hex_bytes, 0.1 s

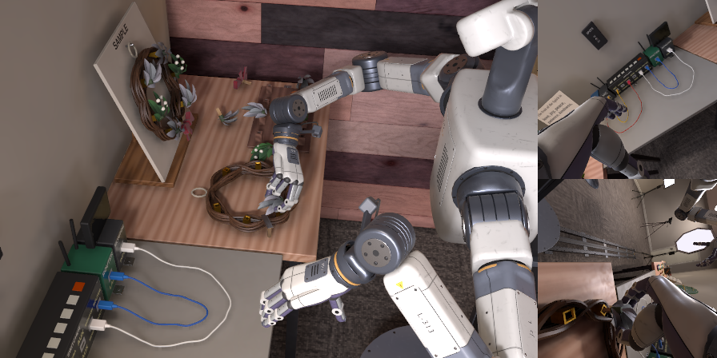R 29 1071 1136, -45 85 -27, 46 -4 -89, 40, tips 12 18 124, 23 72 125, 6 73 125, -10 43 56, -22 41 51. L 68 857 647, 0 100 0, 99 0 -12, 96, tips 15 12 123, 21 -106 124, 4 -106 125, -13 -107 122, -28 -104 102. Base. Camera 1141, 1 66 75, 100 -1 0

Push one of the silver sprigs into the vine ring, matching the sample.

81B80880F8117F781EC1A81083F7DA8007DA7F38007D97F3800800800800800800800800800800800800000800800800800800800800800800800800800800800800800800800
